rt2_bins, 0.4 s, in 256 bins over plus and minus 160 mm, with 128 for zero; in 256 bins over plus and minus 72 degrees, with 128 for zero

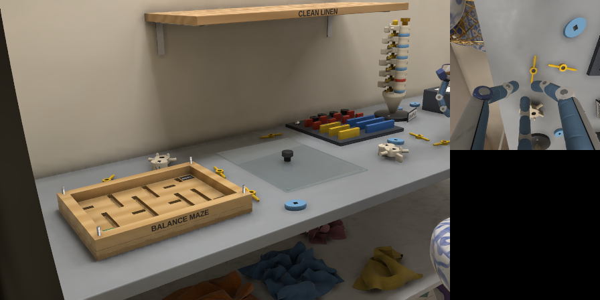R 403 -238 94, 0 0 -100, 85 -53 0, 25, tips 0 -21 147, 18 10 146, -18 10 147. Base. Camera -349 971 433, 81 -50 -32, -53 -85 -3

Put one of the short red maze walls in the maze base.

0 128 128 128 128 128 128 211 128 128 128 128 128 128 128 128 128 183 133 129
